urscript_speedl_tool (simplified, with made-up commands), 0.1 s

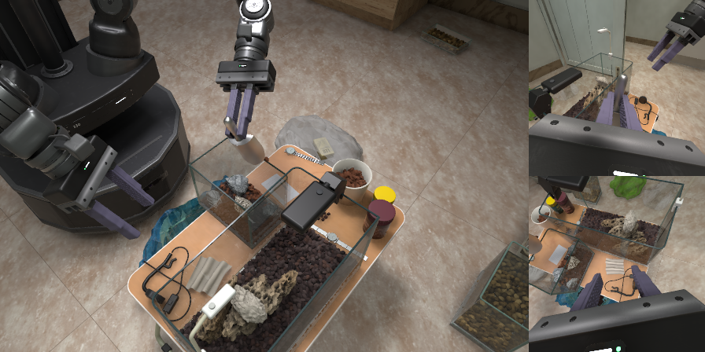R -231 533 352, 48 87 -8, -17 0 -99, 57. L -67 507 530, -16 43 -89, -94 19 27, 14. Camera 1079, -2 77 63, 100 2 0

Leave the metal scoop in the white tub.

right: speedl(in_tool([0.000, 0.000, 0.000, 0.00, 0.00, 0.00]), a=5)
right: rq_move(124)
left: speedl(in_tool([-0.075, -0.238, 0.005, 0.28, -0.20, 0.03]), a=5)
left: rq_move(255)
